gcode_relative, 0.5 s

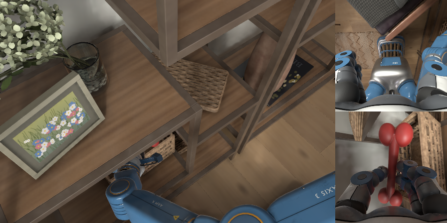R 358 -621 238, -46 -69 -56, 14 56 -81, 11, tips 0 -16 117, 15 18 117, -15 18 117. L 447 -18 710, 0 0 -100, 0 -100 0, 115, tips 0 72 116, 15 -71 117, -15 -71 117. Camera 459 -276 1025, -28 -42 -86, -81 59 -2

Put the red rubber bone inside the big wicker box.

T1 G91 G1 X-27.4 Y-52.4 Z-39.3 A-5.2 B-13.3 C-1.8 S0.0
T1 M100 (thumb) 0.0 1.0 -1.1
T1 M100 (middle) 0.5 1.0 -0.3
